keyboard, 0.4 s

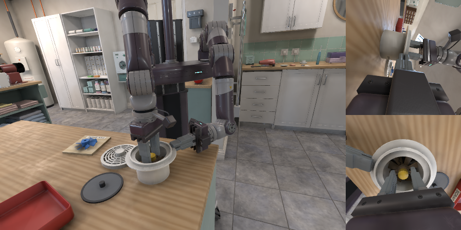R -88 305 453, 0 100 0, -45 0 -89, 40. L -15 302 493, -87 2 -49, -2 -100 -1, 4. Base. Camera 374, -3 36 93, 100 7 0

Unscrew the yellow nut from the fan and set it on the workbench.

R> e24 x40 L> x3
